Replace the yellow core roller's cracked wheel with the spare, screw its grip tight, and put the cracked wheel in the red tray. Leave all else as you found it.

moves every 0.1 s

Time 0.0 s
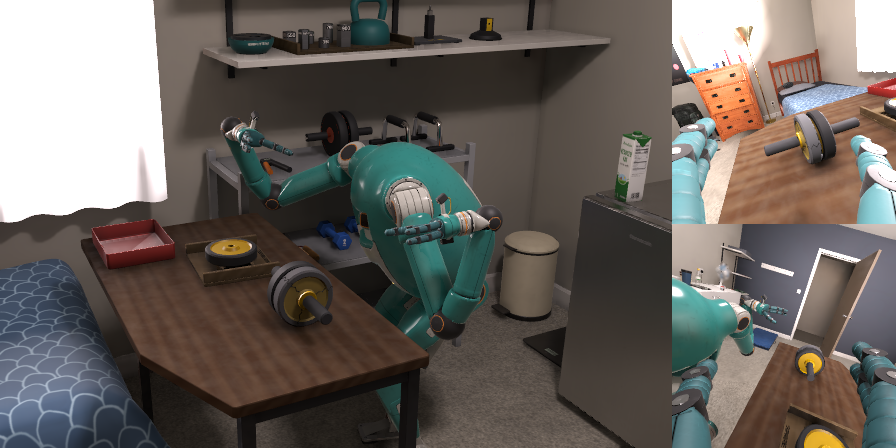C520 R450643804556507418423467445126t500425646i512574647m488574647e447705873 L540666681405507471474529592126t500575645i512426647m488426647e574733696

hold
R500497500 L500498500e503499503
R501491500e501490505 L500492500e509495507
R501484500e501481509 L501485500e512489510
R501478501500500501500e502475508 L501479500500500501500e513483509
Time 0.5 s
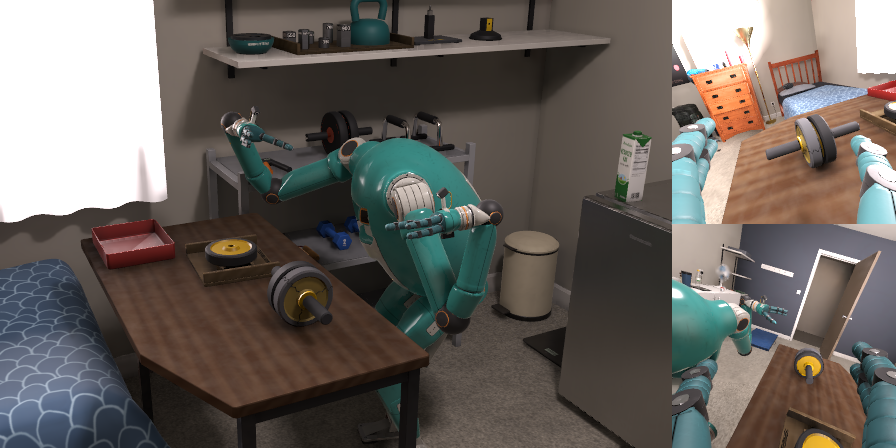C520 R450638804556507418424467445126t500425646i512574647m488574647e447701874 L540661681405507471474529592126t500575645i512426647m488426647e578730699

R501473501e500471505 L501474500e505477498
R500474500e501472504 L500475501e485472481
R500478499e503476503 L500478500e470469473
R500479500e503477503 L501478500499500501500e471468476
R501478500e503477502 L503476500499500502500e482471485
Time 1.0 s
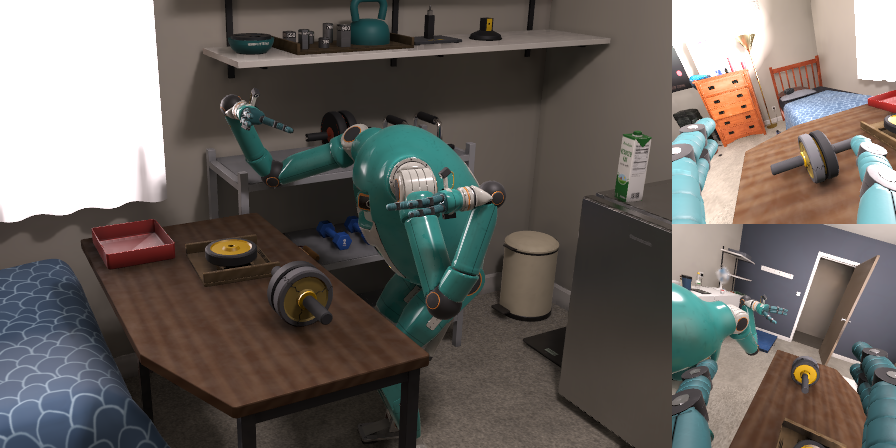C520 R450625804556507418424467445126t500425646i512574647m488574647e448686876 L540647681404505471474529592126t500575645i512426647m488426647e570715690

R501480500e504478502 L505476501499500503500e492475494
R500482500e505479502 L505477502499500503500e495478499
R500481500e506478502 L506475502499500504500e495478499
R500480500e506477502 L508472502499500505500e496476499
R499484500e509479503 L508474502499500505500e494478501
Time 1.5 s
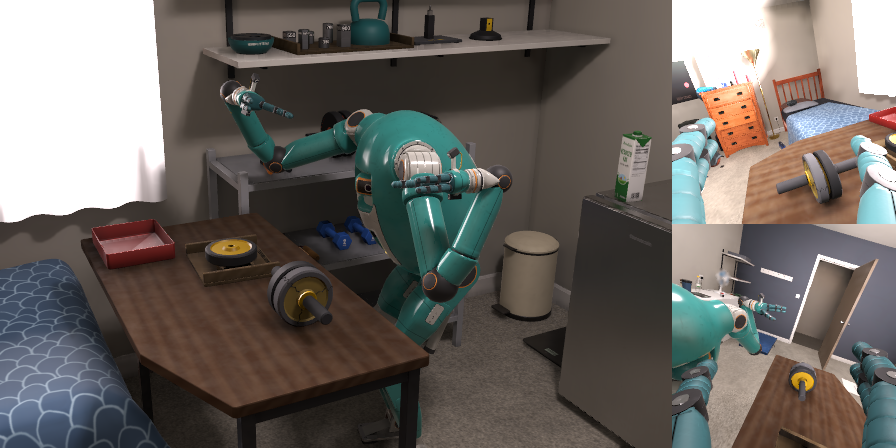C520 R451615804557507418424467445126t500425646i512574647m488574647e451673877 L543634682404498471472528592126t500575645i512426647m488426647e567702688

R498492500e511484503 L506482502499500504500e491483504
R497501500500500499500e507495502
hold
hold
hold
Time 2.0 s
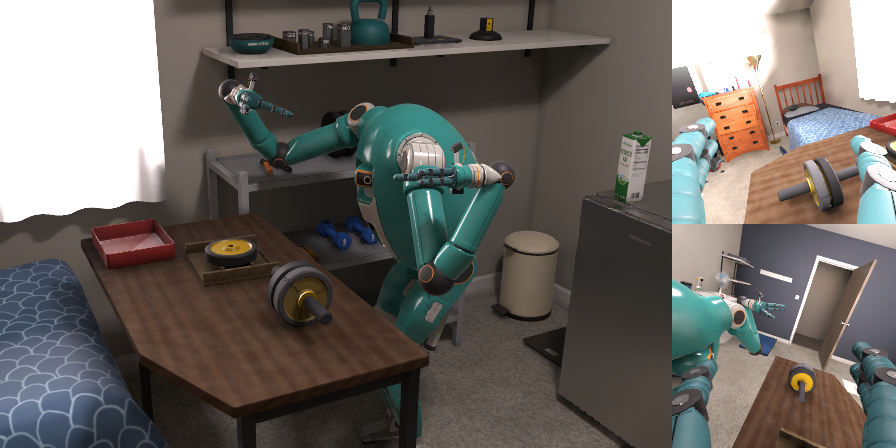C520 R450613804557507418423467445126t500425646i512574647m488574647e453670878 L545630682404494471471528591126t500575645i512426647m488426647e564697690

hold
R500499500
hold
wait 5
B501504505
B502512512
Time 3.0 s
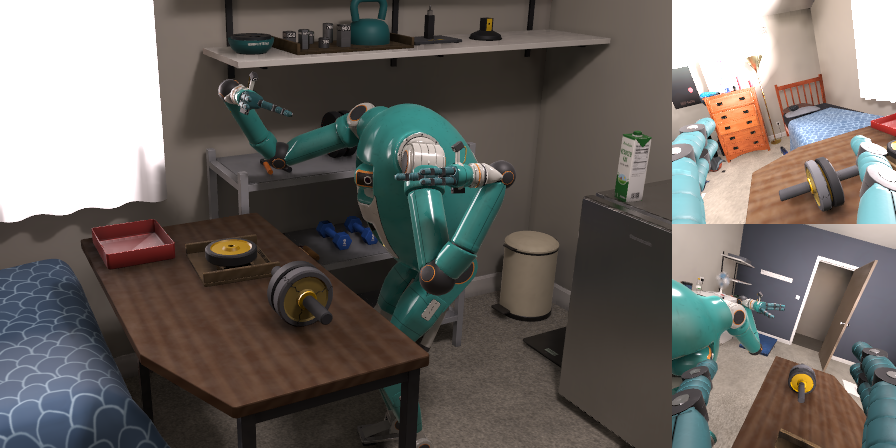C520 R450613802557507418424467444126t500425646i512574647m488574647e453670877 L546629682405494470470528591126t500575645i512426647m488426647e565697689

B503519520
B505525526
B505530530
B505532533
B505532534
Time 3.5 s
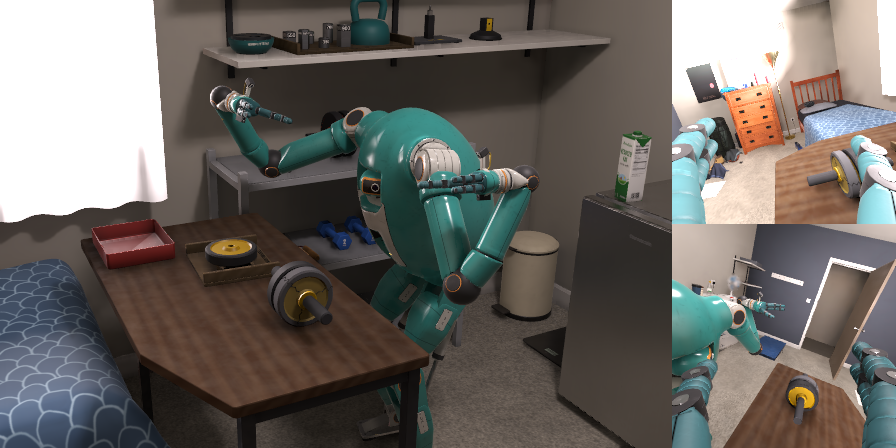C520 R453613775566507425431467436126t500425646i512574647m488574647e448670852 L562630665408494460460528587126t500575645i512426647m488426647e579697676

B506531532
B505528529
B504523524
L500499501 B503516517
B502509509
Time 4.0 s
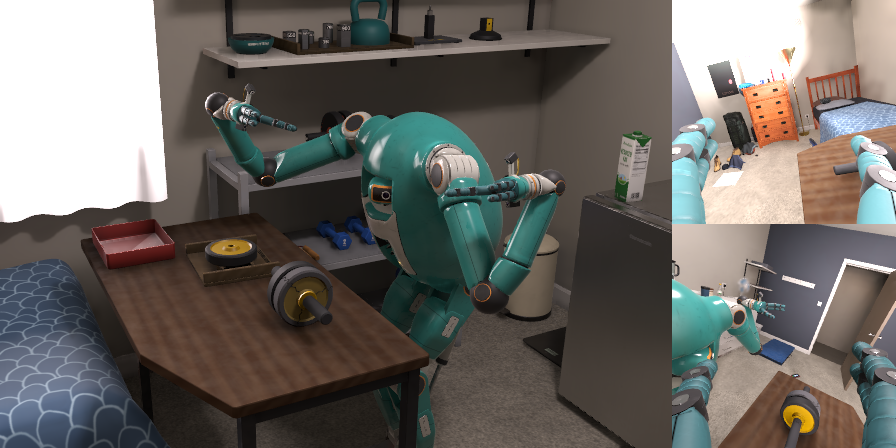C520 R458613752572507431437467430126t500425646i512574647m488574647e446670827 L576630653412494452453528584126t500575645i512426647m488426647e593697665

hold
hold
hold
hold
hold
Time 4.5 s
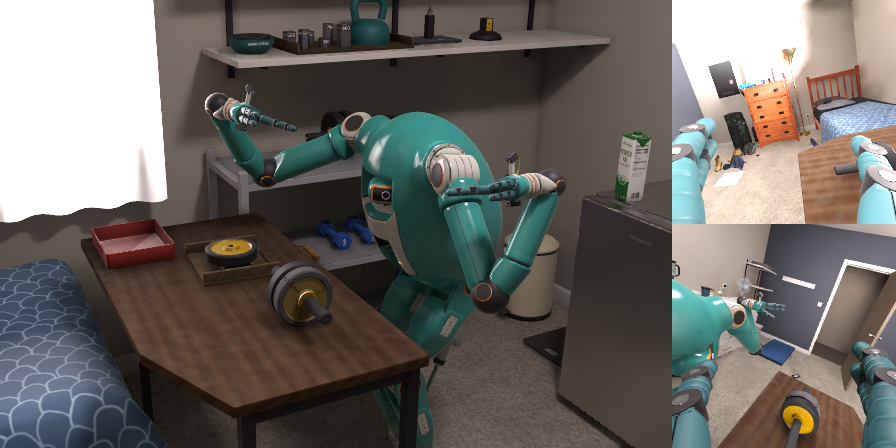C520 R458613753572507431437467430126t500425646i512574647m488574647e446670826 L576630653412494452452528583126t500575645i512426647m488426647e594697665

hold
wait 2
R500500499
R498500495499502501500
R496500490497504503500
R495501485496506504500e499498501
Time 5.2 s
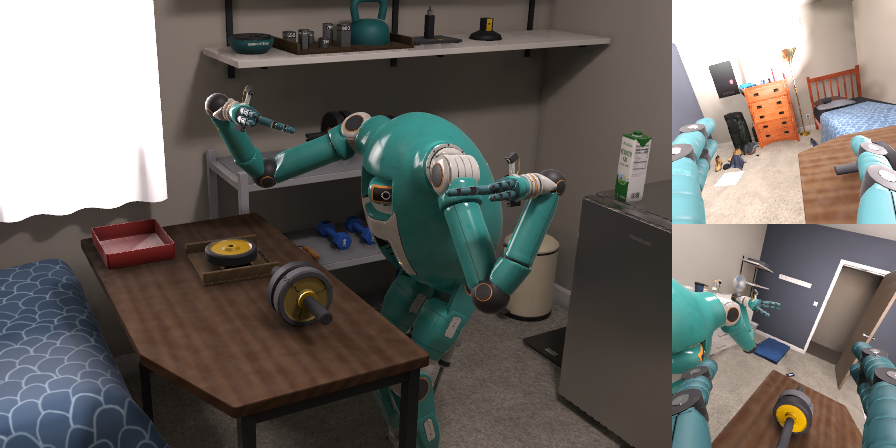C520 R457613750570507429435464432126t500425646i512574647m488574647e446670825 L576630653413494452452528583126t500575645i512426647m488426647e594697665

R493501480495508506500e499497503
R490502476494511508500e499497502
R487502473492513511500e499498501
R484504469491514514500e499498501
R481503467489515517500e499497501
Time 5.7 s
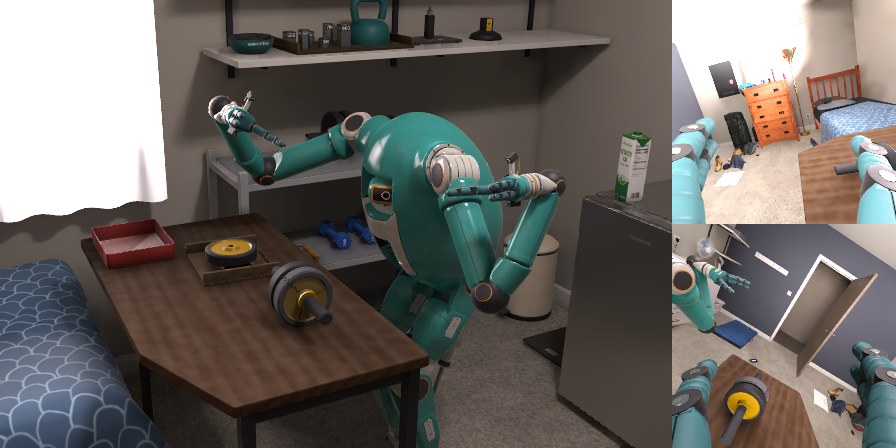C520 R449615734551508414433442455126t500425646i512574647m488574647e445668826 L576630653413494452452528583126t500575645i512426647m488426647e594697665

R479503467488517520500e499497501
R477503467488518524500e499497502
R476501468487519528500e498496502
R475499470486519533500e498496502
R477496473485519537500e498496502
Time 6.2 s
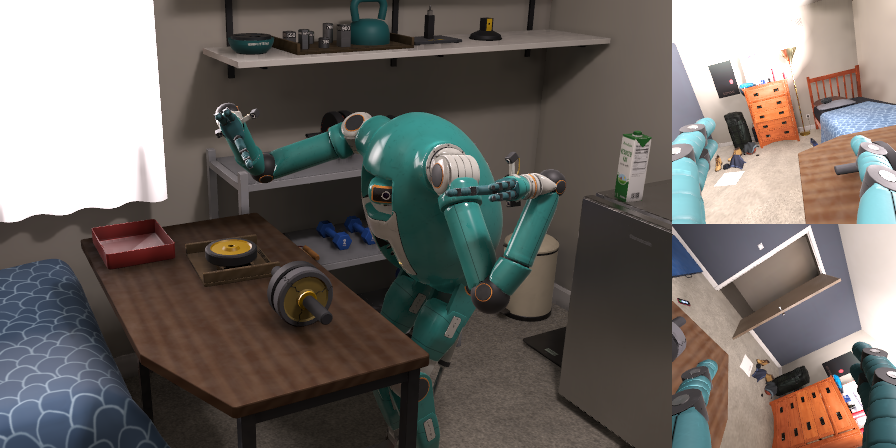C520 R435615717517502401465407492126t500425646i512574647m488574647e444666826 L576630653413494452452528583126t500575645i512426647m488426647e594697665

R480493476485519542500e498495502
R484490480485519546500e498495503
R489488485486518549500e498494504
R494487491488517549500e498494505
R499488495490516549500e498493506
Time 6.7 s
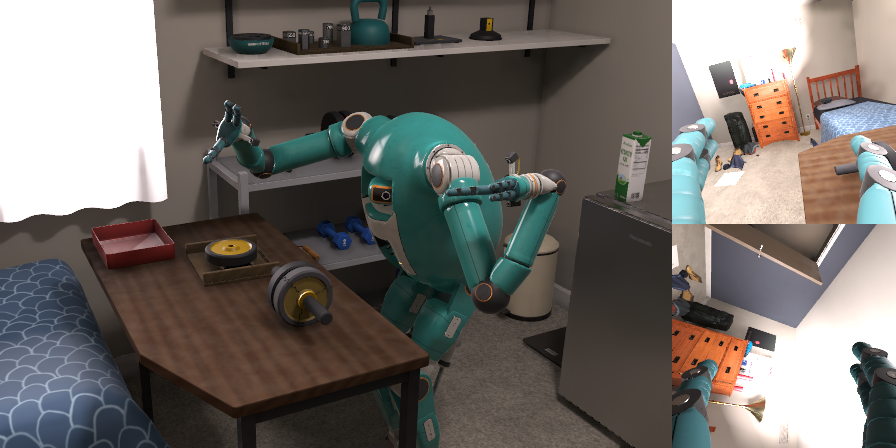C520 R429608709491478403553416514126t500425646i512574647m488574647e443663827 L576630653413494452452528583126t500575645i512426647m488426647e594697664

R504490499492514547500e499494507
R510492501493512546500e499494507
R515496501493510546500e498493508
R521500501494508547500
R527504502495506546500
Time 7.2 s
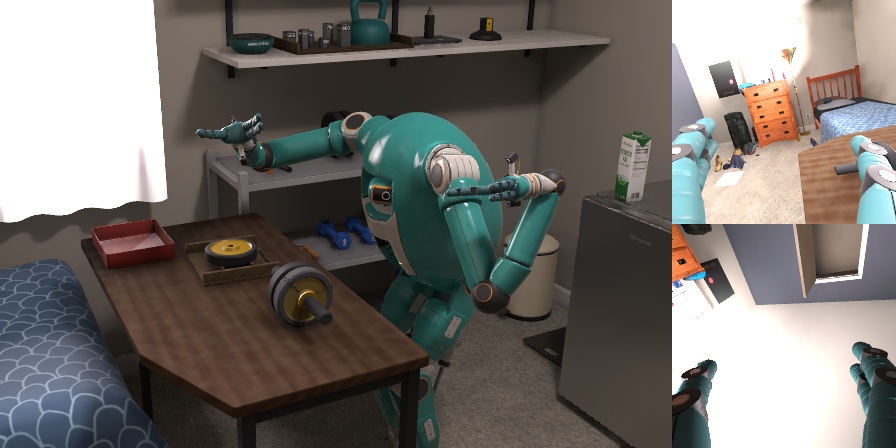C520 R436605709498462408598482506126t500425646i512574647m488574647e442659831 L576630653413494452452528583126t500575645i512426647m488426647e594697664

R530510503496504545500
R530518503497502544500
R527524504499501542500e500491510
R523529505501501539500
R519535506502500537500
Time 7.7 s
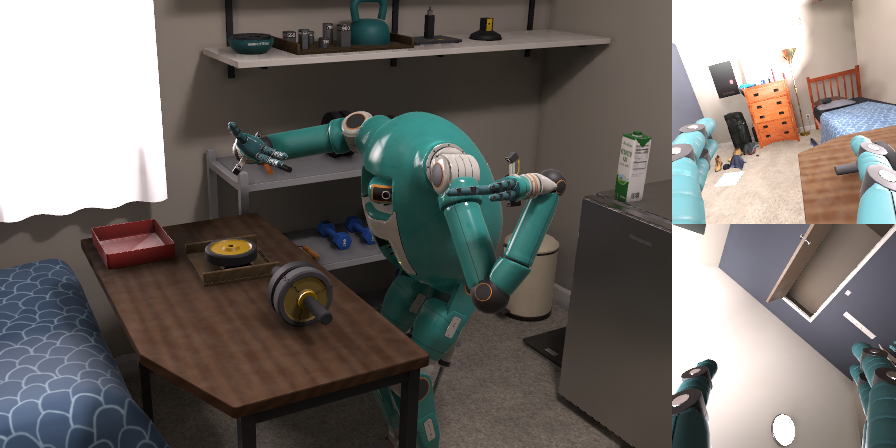C520 R452616711524468409581559500126t500425646i512574647m488574647e442655837 L576630653413494452452528583126t500575645i512426647m488426647e593697665

R515538507503499534500e500492512
R510538508505498531500e500492512
R507540509506498530500e501491512
R504538509506498527500e501491511
R502537510506497524500e501492510
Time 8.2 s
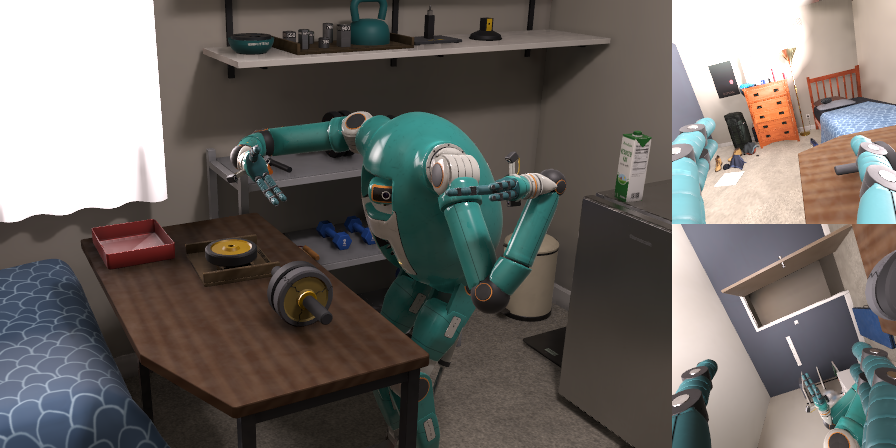C520 R457640716539497408530595510126t500425646i512574647m488574647e442651844 L576630653412494452452528583126t500575645i512426647m488426647e594697665

R501536511506497522500e501493509
R499532511506497520500e501493508
R498529510506497517500e501494507
R497524509505498514500e501495505
R498520508504498511500
